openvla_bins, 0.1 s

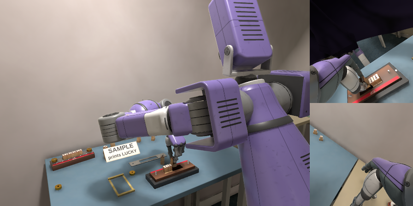R 426 45 1211, 1 96 27, -48 -23 84, 96, tips 15 -12 123, 21 106 124, 4 106 125, -13 107 122. L 81 237 920, 1 96 27, -51 -23 83, 6, tips 16 -31 124, 17 -58 125, 7 -45 63, -10 -43 56. Base. Camera 561, -1 -96 -27

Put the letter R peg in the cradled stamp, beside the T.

128 128 128 128 128 128 255 128 128 128 128 128 128 128 128 128 128 128 128 128 130 129 128 128 128 0 128 128 128 128 128 128 128 128 128 128 128 128 128 128 128
